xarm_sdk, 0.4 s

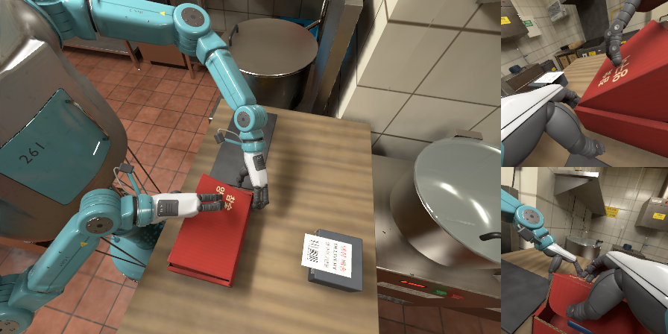R 440 5 127, 23 53 -81, 96 0 28, 58, tips 15 10 125, 21 83 125, 4 83 125. L 529 72 44, -23 -30 -93, -72 70 -5, 71, tips 15 -4 124, 21 -90 126, 4 -89 125. Camera 605 -188 649, -12 50 -85, 97 23 -1
right.set_servo_cartesian([440.0, 4.8, 126.7, 161.1, -30.8, 100.2])
right.set_gripper_position(517)
right.move_thumb(15.2, 9.8, 124.5)
right.move_index(21.4, 83.2, 125.0)
right.move_middle(4.4, 83.3, 124.8)
left.set_servo_cartesian([529.2, 72.5, 44.4, -176.8, -21.9, -135.4])
left.set_gripper_position(626)
left.move_thumb(15.1, -3.9, 124.2)
left.move_index(21.3, -89.8, 125.6)
left.move_middle(4.4, -89.3, 125.0)

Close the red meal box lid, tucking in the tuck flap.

right.set_servo_cartesian([440.5, 4.5, 121.8, 158.9, -30.2, 101.3])
right.set_gripper_position(383)
right.move_thumb(12.2, 14.8, 124.5)
right.move_index(21.3, 83.4, 125.0)
right.move_middle(3.5, 83.4, 125.8)
left.set_servo_cartesian([529.2, 72.2, 43.9, -176.8, -21.9, -135.5])
left.set_gripper_position(618)
left.move_thumb(15.0, -3.5, 124.2)
left.move_index(21.2, -87.9, 124.6)
left.move_middle(4.7, -89.0, 125.0)
